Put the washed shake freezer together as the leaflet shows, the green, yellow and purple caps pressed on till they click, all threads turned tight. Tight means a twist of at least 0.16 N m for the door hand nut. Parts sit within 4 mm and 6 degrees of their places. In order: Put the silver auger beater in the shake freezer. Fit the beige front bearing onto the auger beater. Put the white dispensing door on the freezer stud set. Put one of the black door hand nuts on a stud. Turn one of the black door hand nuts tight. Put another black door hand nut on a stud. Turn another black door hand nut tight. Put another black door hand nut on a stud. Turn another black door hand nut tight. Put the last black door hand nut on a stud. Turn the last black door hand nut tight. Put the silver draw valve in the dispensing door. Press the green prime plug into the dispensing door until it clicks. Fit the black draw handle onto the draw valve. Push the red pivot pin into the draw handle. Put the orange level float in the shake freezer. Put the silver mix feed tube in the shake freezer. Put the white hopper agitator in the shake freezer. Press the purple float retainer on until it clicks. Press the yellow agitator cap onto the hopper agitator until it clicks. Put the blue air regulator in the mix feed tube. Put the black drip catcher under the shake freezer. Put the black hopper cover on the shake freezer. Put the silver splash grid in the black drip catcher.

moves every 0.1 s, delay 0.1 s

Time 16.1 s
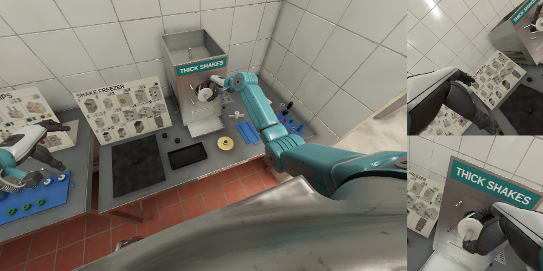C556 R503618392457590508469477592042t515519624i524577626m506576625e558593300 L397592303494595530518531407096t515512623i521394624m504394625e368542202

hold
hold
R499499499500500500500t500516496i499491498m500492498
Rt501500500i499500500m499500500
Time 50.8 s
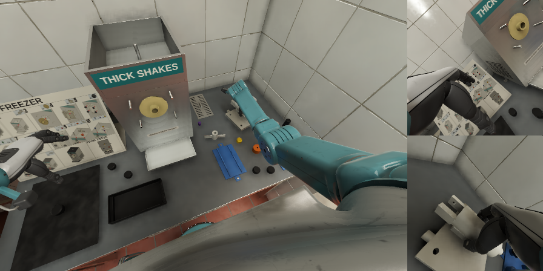C556 R553642388500600499583500556034t515522624i524571626m506571625e553588303 L401591294494595530518531407096t515512623i521394624m504394625e370546193

R500456501e507497504
R500456500e504496505
R500466500e502495505
R500479500
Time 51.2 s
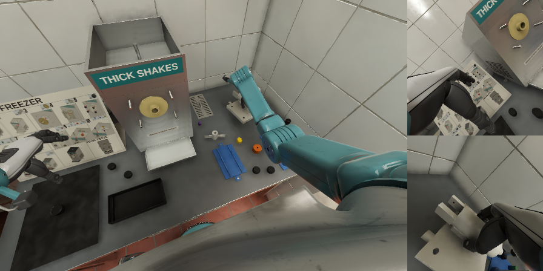C556 R553624388500600500583500556034t515522624i524571626m506571625e555587305 L401591294494595530518531407096t515512623i521394624m504394625e370546193

R500490500
hold
hold
B499501500
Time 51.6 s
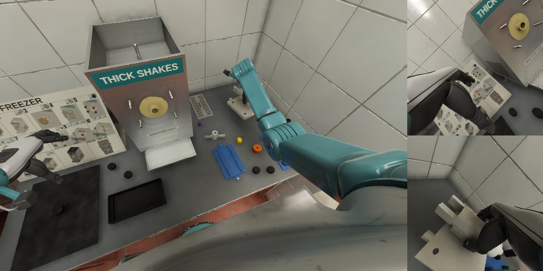C556 R553623388500600500583500556034t515522624i524571626m506571625e555587305 L401591294494595530518531407096t515512623i521394624m504394625e370546193

R499497500 B496508500
B489520500
B481533501
R498495497 B476543501
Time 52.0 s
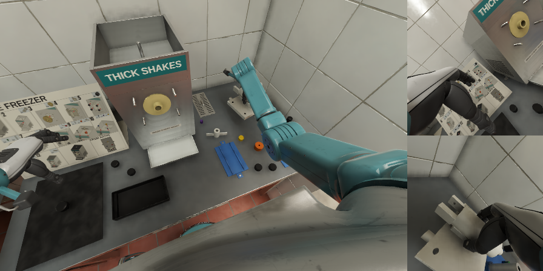C556 R553623388500600499583501556034t515522624i524571626m506571625e555586305 L401591294494595530518531407096t515512623i521394624m504394625e370546193

B474546501
B476543500
B480536500
B487524500
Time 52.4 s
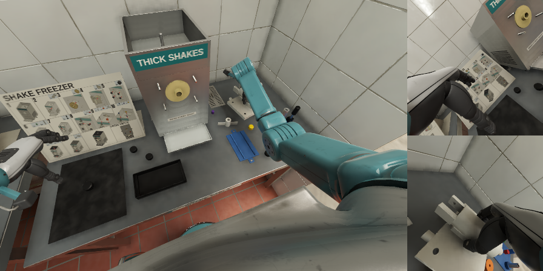C556 R553622388500600500583500556034t515522624i524571626m506571625e555587306 L401591294494595531518531407096t515512623i521394624m504394625e371546194

B494510500
hold
hold
hold
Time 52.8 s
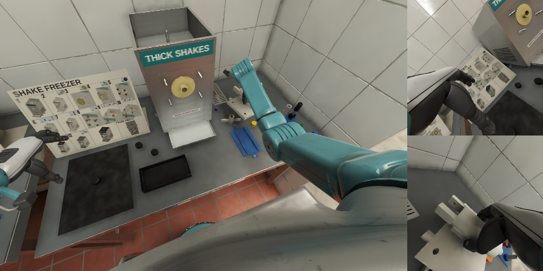C556 R553623388500600500583500556034t515522624i524571626m506571625e555587305 L401591294494595530518531407096t515512623i521394624m504394625e370546193

hold
hold
R500498500
hold
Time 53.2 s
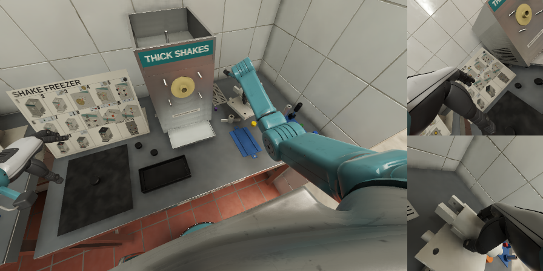C556 R553623388500600500583500556034t515522624i524571626m506571625e555587305 L401591294494595530518531407096t515512623i521394624m504394625e370546193

hold
hold
hold
R498496496502500501500
R495494492504500502500
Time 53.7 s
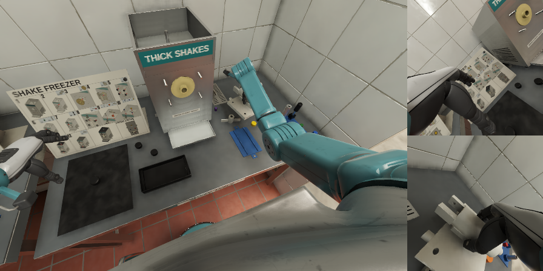C556 R553623388500600500583500556034t515522624i524571626m506571625e555587305 L401591294494595530518531407096t515512623i521394624m504394625e370546193

R491492486507501503500
R488490481509502505500
R484487475512502506500
R481485470515502507500
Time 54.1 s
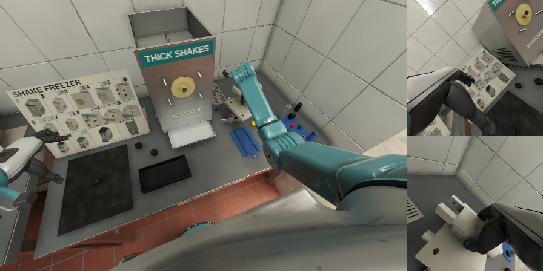C556 R549620382494599511584499554034t515522624i524571626m506571625e556595295 L401591294494595530518531407096t515512623i521394624m504394625e370546193

R479484467516502508500e510521466
R478484467516502509500e513517468
R478483467517502509500e511515468
R477484467517502509500e512512470
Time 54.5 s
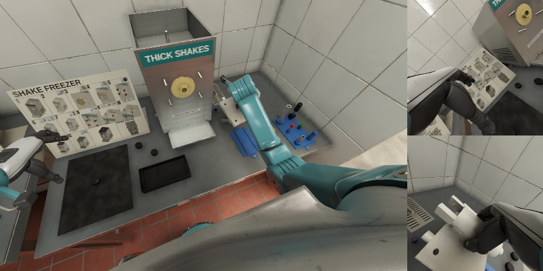C556 R539614369483592535586497551034t515522624i524571625m506571625e560603281 L401591294494595530518531407096t515512623i521394624m504394625e370546193

R477485469517502508500e509510471
R478486472516502508500e504509473
R482488479512501507500e505505482
R488492486508501504500e508501494
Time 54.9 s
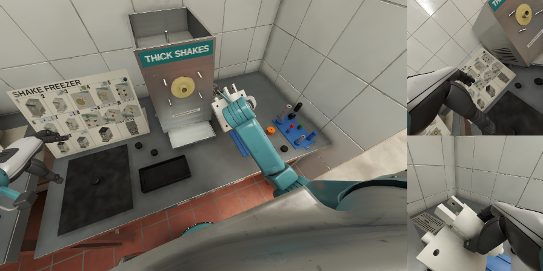C556 R530607357474578556588495548034t514522624i524570625m506571625e563607270 L401591294494595530518531407096t515512623i521394624m504394625e370546193

R494495494504500502500e507499500
R498498498501500501500e503500501
hold
hold
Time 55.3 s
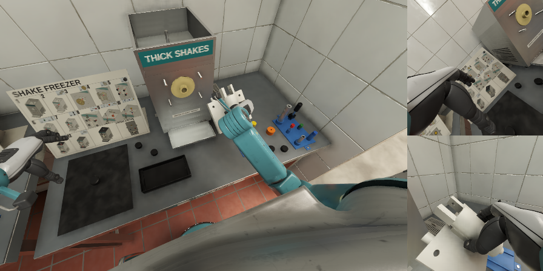C556 R527606355472575560588495547034t514522624i524570625m506571625e565607270 L401591294494595530518531407096t515512623i521394624m504394625e370546193

hold
Re513495511
Re524489522
R500498500e527485526
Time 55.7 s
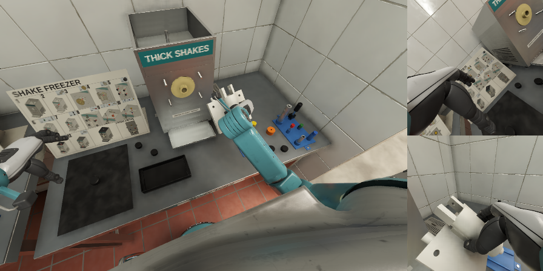C556 R527606355472575560588495547034t514522624i524570625m506571625e570604274 L401591294494595530518531407096t515512623i521394624m504394625e370546193

Re525483526
Rt505532489e524482526
R501498499e519483522
Re511490513
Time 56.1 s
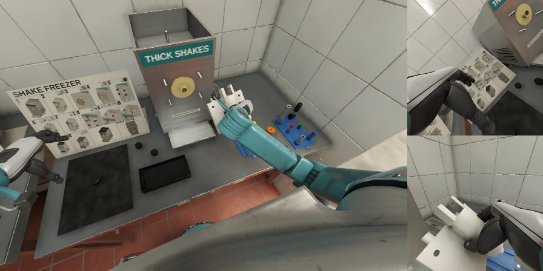C556 R527606355472575561588495547034t514522624i524570625m506571625e580597285 L401591294494595530518531407096t515512623i521394624m504394625e370546193

hold
R500498499
hold
hold
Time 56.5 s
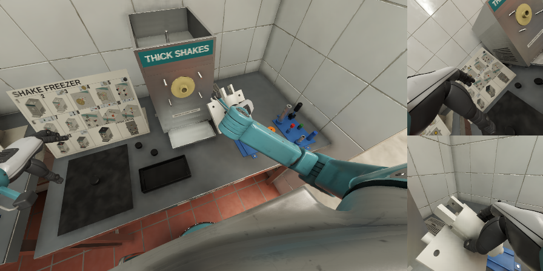C556 R527606355472575560588495547034t514522624i524570625m506571625e580596286 L401591294494595530518531407096t515512623i521394624m504394625e370546193

R496496496503500501500
R490493492507501503500
R482490487511501506500t506532489
R476487484515502508500e484512485
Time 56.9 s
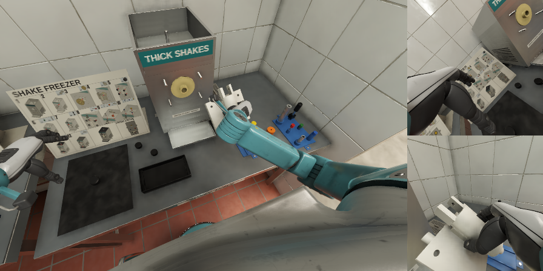C556 R523604353469568567589495545034t514522624i524570625m506571625e578598284 L401591294494595530518531407096t515512623i521394624m504394625e370546193

R472487484517502508500e475517478
R470487486517502508500e471518474
R470486489517502509500e472513481
R469485491517502509500e476507490
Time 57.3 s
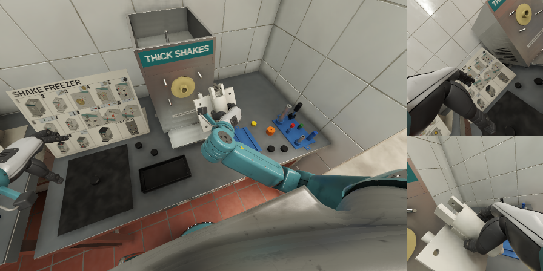C556 R511598347465545582591496541034t515522624i524570625m506571625e567605275 L401591294494595530518531407096t515512623i521394624m504394625e370546193

R469487491517502509500e477504495
R469487491517502509500e476503498
R469487493517502508500
R470487496516502508500
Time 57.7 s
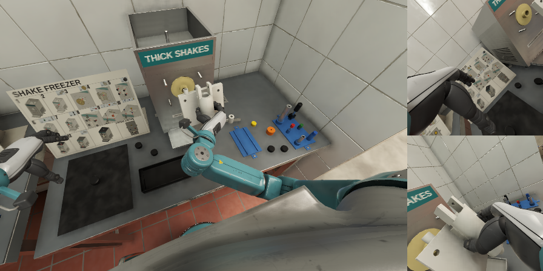C556 R497592344464519591593498538034t514522624i524570625m506571625e556606273 L401591294494595530518531407096t515512623i521394624m504394625e370546193

R472488500514501507500
R475490505512501506500
R483494509
R491497510503500501500
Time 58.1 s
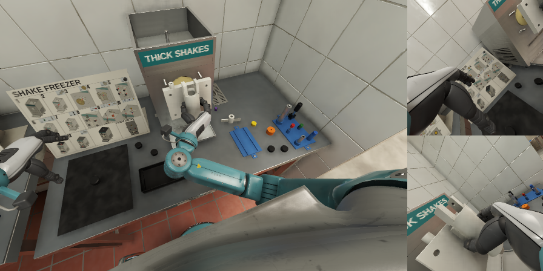C556 R487588347465501594594500535034t514522624i524570625m506571625e547605275 L401591294494595530519531407096t515512623i521394624m504394625e371546193

R497498507
hold
Rt507532489
hold
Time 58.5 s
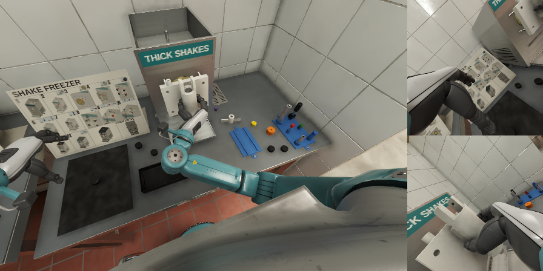C556 R486587348464500593593499536034t515522624i524570625m506571625e546604276 L401591294494595530518531407096t515512623i521394624m504394625e370546193

hold
hold
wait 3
R500498503501500501500
R499498507502501502500
